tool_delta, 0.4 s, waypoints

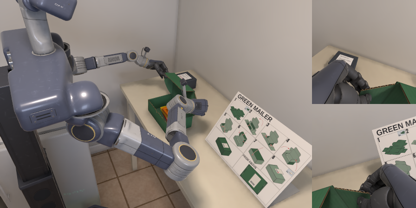R 215 694 954, 2 62 78, 100 0 -3, 0, tips 15 40 123, 20 52 124, 3 53 126, -13 57 122, -28 49 109. L 75 693 1240, 63 62 -46, -59 0 -81, 0, tips 15 -38 124, 20 -50 125, 5 -52 125, -13 -53 122, -27 -49 109. Base. Camera 881, 1 59 81, 100 -2 0

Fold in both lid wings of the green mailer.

R504469507476501519500t503517493i500493497m501491496r501497499l500501500 L503532508524500480500t502484493i499508497m500505498r501503499l500499500 B500500500
